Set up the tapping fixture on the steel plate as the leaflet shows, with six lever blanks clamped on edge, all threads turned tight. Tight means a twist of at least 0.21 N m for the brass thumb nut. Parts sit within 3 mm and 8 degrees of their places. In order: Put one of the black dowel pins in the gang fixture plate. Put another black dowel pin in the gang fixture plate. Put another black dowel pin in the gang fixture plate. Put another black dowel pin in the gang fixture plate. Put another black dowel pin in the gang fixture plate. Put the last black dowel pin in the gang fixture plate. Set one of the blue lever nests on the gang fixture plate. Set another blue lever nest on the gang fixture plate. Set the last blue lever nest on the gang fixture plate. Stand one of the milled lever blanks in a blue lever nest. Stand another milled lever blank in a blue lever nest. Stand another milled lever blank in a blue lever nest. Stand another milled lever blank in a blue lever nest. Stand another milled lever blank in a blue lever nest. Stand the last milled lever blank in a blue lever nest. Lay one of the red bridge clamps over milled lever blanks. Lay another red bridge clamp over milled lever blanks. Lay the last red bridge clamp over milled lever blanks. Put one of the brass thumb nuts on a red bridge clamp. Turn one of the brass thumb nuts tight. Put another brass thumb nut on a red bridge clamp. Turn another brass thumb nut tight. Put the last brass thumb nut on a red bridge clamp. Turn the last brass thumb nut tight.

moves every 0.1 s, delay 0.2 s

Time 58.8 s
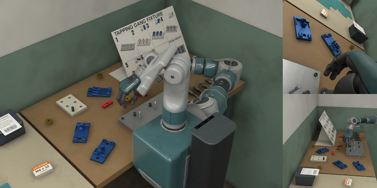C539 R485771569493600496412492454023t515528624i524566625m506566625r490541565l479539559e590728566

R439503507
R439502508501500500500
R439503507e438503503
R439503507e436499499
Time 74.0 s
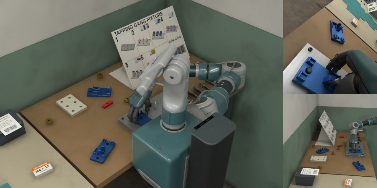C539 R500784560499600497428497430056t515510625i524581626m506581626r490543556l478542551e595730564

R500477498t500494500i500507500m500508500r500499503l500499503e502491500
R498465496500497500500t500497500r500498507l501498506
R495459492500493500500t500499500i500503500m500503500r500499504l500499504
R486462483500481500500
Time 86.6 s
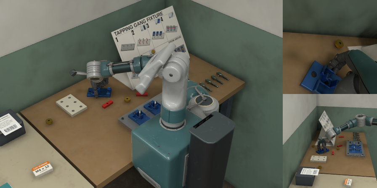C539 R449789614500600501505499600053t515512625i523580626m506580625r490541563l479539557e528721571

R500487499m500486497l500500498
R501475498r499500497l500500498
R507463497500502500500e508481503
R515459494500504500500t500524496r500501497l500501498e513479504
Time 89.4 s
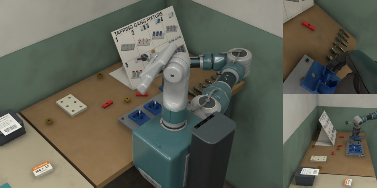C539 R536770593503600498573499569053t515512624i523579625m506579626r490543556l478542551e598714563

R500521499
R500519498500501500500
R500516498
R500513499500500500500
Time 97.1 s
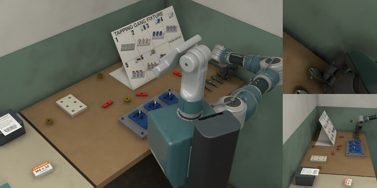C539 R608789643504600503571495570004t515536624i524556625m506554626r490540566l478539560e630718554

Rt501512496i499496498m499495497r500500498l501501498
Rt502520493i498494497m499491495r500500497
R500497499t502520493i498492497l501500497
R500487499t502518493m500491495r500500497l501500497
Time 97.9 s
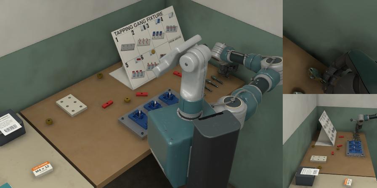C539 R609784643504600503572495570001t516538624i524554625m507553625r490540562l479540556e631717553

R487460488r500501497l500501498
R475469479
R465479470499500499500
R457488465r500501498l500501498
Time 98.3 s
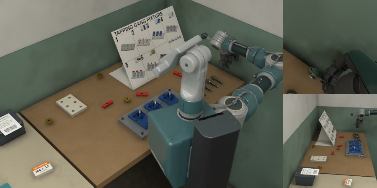C539 R606768641504600504571495570001t516538624i523554625m506553625r490540559l479540553e633712551

R454494463499500499500
R454499462499501499500e491496508
R454500461498501499500t501517493r499502499e487496511
R453501461e482496514
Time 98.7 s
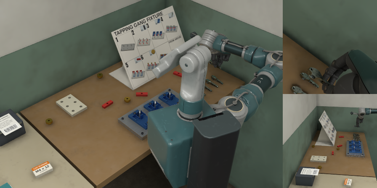C539 R591761628505600503571494570000t516538624i523554625m506553625r490542556l478541551e632710552

R453501461498500499500e480496515
R453500461498501499500
R453500461e471492518
R453501461e465484518
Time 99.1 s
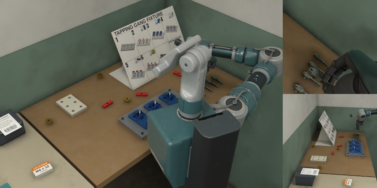C539 R572762613507600502572494569001t516538624i523554625m506553625r490543556l478542551e625708557

R454501461498500499500e461473516
R455504462e457468514
R458508465498501499500e454468511
R466514471e458479509
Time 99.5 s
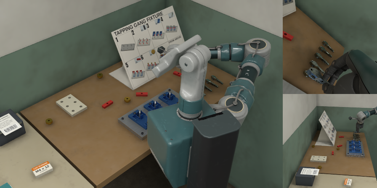C539 R554762598508600501572494569001t515538623i523554625m506552625r490543556l478542551e612702564

R475519478e468495508
R486521487e481508507
R493519494499500500500e490510505
R498511498
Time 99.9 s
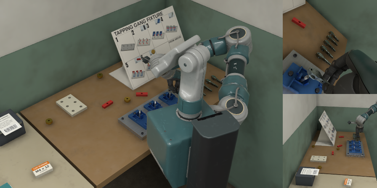C539 R539767586509600500573494568000t516538623i523554625m506552625r490543556l478542551e595693568

R499504499
hold
hold
R499500498501495500500
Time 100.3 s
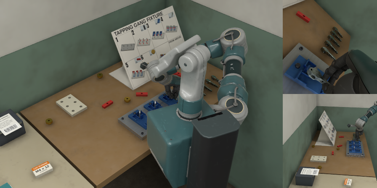C539 R538772585509600499573494568000t515538623i523554625m506552625r490543556l478542551e592696570

R499502498502492499500
R499506498502493499500
R499509499
R499512499
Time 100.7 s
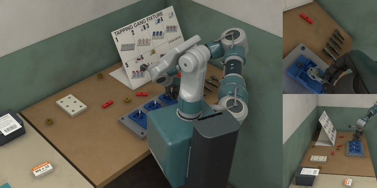C539 R538773585510600501568493573000t516538623i523554625m506552625r490543556l478542551e592696570

R499512499
R499511498
R500510499
R500506499
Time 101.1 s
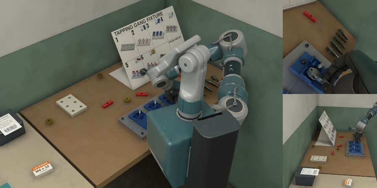C539 R538778585510600501567492574000t515538623i523554625m506552625r490543556l478542551e591698570

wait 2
Rt500509497i499496498m500495498
R500500499500501500500t500499500i500499500m500499500
Ri500501500m500501500
R499500499500500500500t500499500i500502500m500502500
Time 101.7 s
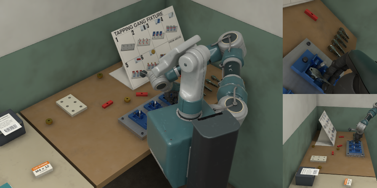C539 R538780585510600501567492574001t515537624i523555625m507553625r490543556l478542551e591700571

R499500498t500499500i500503500m500502500
R499499498t500498500i500503500m500503500
R500497499t500497500i500503500m500503500
R500494499t500498500m500506500r500498502l500499502
R500486499i500502500r500499504l500499503e502489497
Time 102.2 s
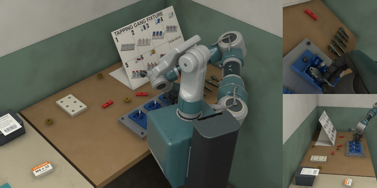C539 R538780585510600501567492574006t515535624i523558625m507555625r490543556l478542551e591700571

R500478499t500498501i500503501m500505500r500498507l501497504e505486496
R506470504501500500500l501499505e514484493
R515469511i500502500r500500504
R529481523501502501500r500500502l500500503
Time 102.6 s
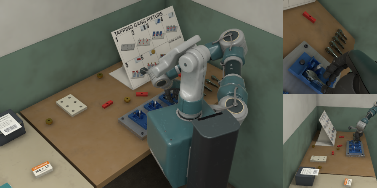C539 R538775585510600501567492574013t515533624i523560625m507561625r490542560l478540554e592696570

R540497533r500500502
R547508538500503501500l500500502e543509486
R548509538501503501500r500500502e538509485
R547509537502503501500r500499501l501500501e534510485
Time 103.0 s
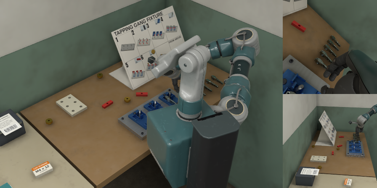C539 R548768593509600502569493572016t515531625i523562625m507563625r490541564l478539558e605694565

R546510537502502501500e531512485
R546510537501502501500e529519486
R547509537501503502500
R548509538
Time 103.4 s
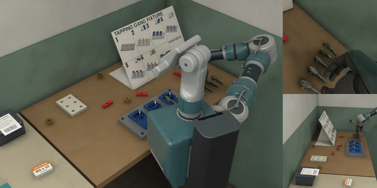C539 R568772609507600502572493570017t515531625i523562625m507563625r490540566l479539559e619698559

R546509537502502501500
R543509535502502501500
R538509531502503501500
R527511522e500505501
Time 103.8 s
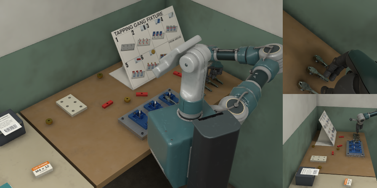C539 R587776625505600502574495567017t515531625i523562625m507563625r490540566l479539559e628705555

R515512512e498503502
R505508503e498502502
R501503500
hold
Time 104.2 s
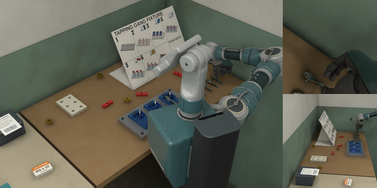C539 R599781635504600503576495565017t515531625i523562625m507563625r490540566l479539559e629707554

hold
R499506499
R499513499500499500500t500504500i500498500m500497500e500511501
R500516499t500506500i500496500m500495500
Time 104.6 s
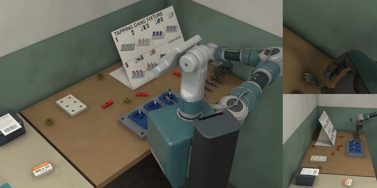C539 R600782635504600504576495565017t515531625i523562625m507563625r490540566l479539559e629708554

R500514498t500506500m500495500
R500507499t500506500i500496500m500494500
Rt500506500i500496500m500494500
Rt500506499i500496500m500494499
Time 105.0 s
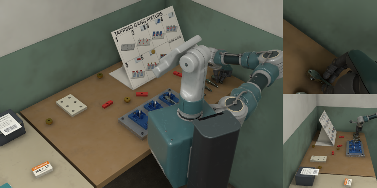C539 R600788635504600503575495566007t515537625i523559625m507558626r490540566l479539559e628711555

Rt500501499i500495500m500500499
Rt500510497i499497499m499496498
Rt501518493i499495497m499492496r500500497l500500498
Rt502524491i498493496m499489495l501500497
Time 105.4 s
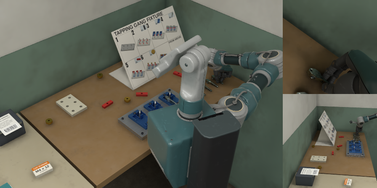C539 R600789635504600503575495566003t515538625i524556626m507556626r490540566l479539559e628711555

Ri498491496r500500497
R499497498r500500497l501501497
R499487498m499489494
R497476497r500500497l500500498
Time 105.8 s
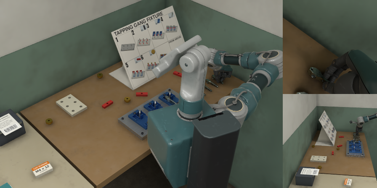C539 R600789635504600503575495566000t515541625i523557625m507556626r490540563l479539557e628711555

R486470488t502520491r500501497l500500498
R472472477
R460480468499499499500r500501497l500501498e495491503
R454488464498499498500e489491508
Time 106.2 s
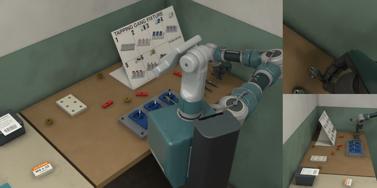C539 R597780632504600504575495566000t515541624i523557625m507555625r490541559l479540554e630709554

R451492462498499498500e483491512
R451493461r500501499l500501499
R451493461499499499500
R451493460498499499500
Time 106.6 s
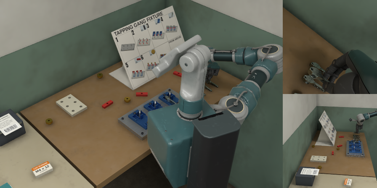C539 R578775618506600502574494567000t515541624i523557625m507555625r490541557l478541552e626706556

R451493461498499499500t502520492r499501499e469493517
R452493462498499499500e465492517
R455493464498499498500e464493516
R460496467e465490513
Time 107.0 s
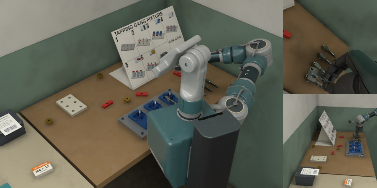C539 R559772603508600501573494568000t515541624i523557625m507555625r490542556l478541551e616703562

R471501476e469489509
R483506485e480493505
R493505493499500500500
R498502497
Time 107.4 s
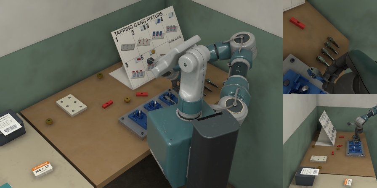C539 R544771591509600500572493569000t515540624i523557625m507555625r489543556l478541551e601699568

R499499499
hold
hold
R499501498500498500500
R500503497501496500500
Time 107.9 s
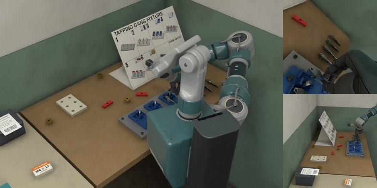C539 R544772591509600499572494569000t515540624i523557625m507555625r489543556l478541551e599699569

R500506498501496500500
R500509499
R499512499
R499512499
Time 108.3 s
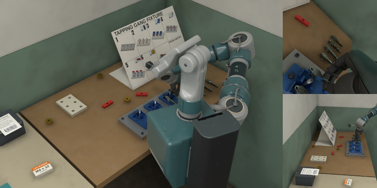C539 R544774590509600500569493572000t515540624i523557625m507555625r489543556l478541551e599699568

R499511499
R500510499
R500506499
R500502499
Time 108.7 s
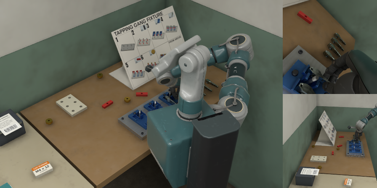C539 R543779590509600500569493572000t515541624i523557625m507555625r489543556l478541551e598702569

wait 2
Rt500510497i499495498m499495498
R499500499500501500500t499500500i500499500m500499500
Rt500499500i500501500m500501500
R499500498500500500500t500499500i500502500m500502500
Rt500499500i500503500m500502500
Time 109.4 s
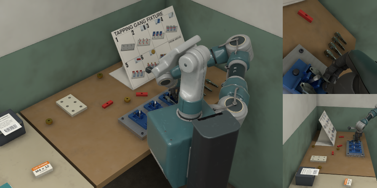C539 R544780590509600500570493571002t515539625i523557625m507556626r489543556l478541551e598703569

R500498499t500498500i500503500m500503500
R500497499t500494500i500505500m500504500r500500503l500499502
R500494499i500503500r500499504l501498505
R499487499i501500500r500498507l500499504
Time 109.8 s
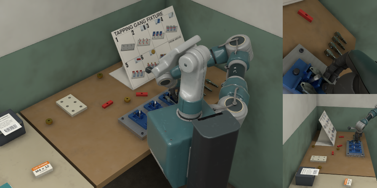C539 R543780590509600500570494571007t515537625i523560625m507558626r489543556l478541551e598703569

R500480500i500499500
R505472503t500498499i501500500m500501499r500501503l500500502e511485494
R513469508i500501500r500500502e518485491
R526480519501499501500t500499500r500500502l501500502e530492487
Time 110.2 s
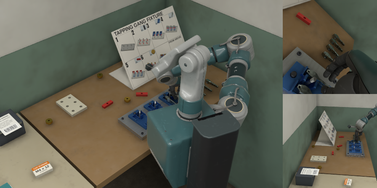C539 R544776590509600500570493571014t515532625i524562625m507562626r490541562l478540556e599701569

R537498528r500499502l501500502e538503485
R544509533501500501500e539509484
R545511534502500501500e537511483
R545512534502499502500r500500501l500499501e532511483
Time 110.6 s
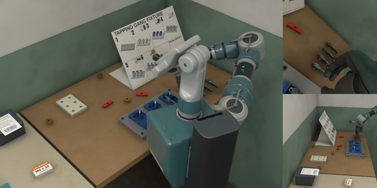C539 R553768598508600501569494572017t515531624i524563625m507562625r490541565l478540558e610698564

R545512534
R545511534502500501500
R544512533502500501500
R541512531502500501500l501500500
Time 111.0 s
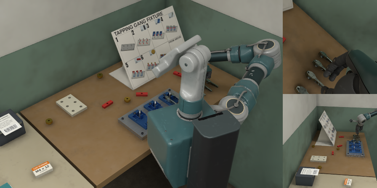C539 R572773612506600501569495572017t515531625i524563625m507562625r490540566l478539559e623702557

R535511527
R524512518501500501500
R513512510
R505508503
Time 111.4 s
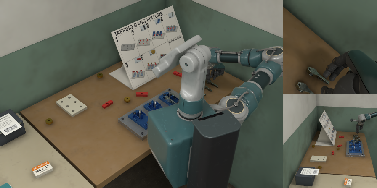C539 R589779625504600503569495572017t515531625i524563625m507562625r490540566l479539559e630707553

R501502500501500500500
hold
hold
R499506499501499500500
